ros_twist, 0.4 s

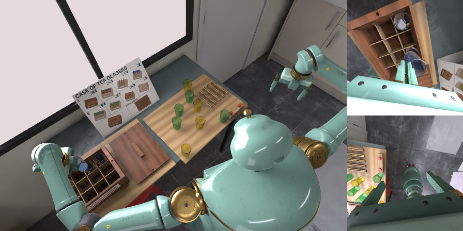R 341 -361 317, 1 0 -100, -74 -67 -1, 110. L 398 626 210, 8 -3 -100, 97 -24 8, 5. Base. Camera -18 280 1066, 50 -15 -85, -35 -93 -5

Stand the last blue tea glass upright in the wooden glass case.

right_twist: {linear: {x: 0.000, y: 0.000, z: 0.000}, angular: {x: 0.00, y: 0.00, z: 0.00}}
right_gripper: {position: 0.110}
left_twist: {linear: {x: -0.007, y: 0.113, z: -0.021}, angular: {x: -0.01, y: 0.00, z: 0.08}}
left_gripper: {position: 0.000}
cmd_vel: {linear: {x: 0.000, y: 0.000}, angular: {z: 0.000}}
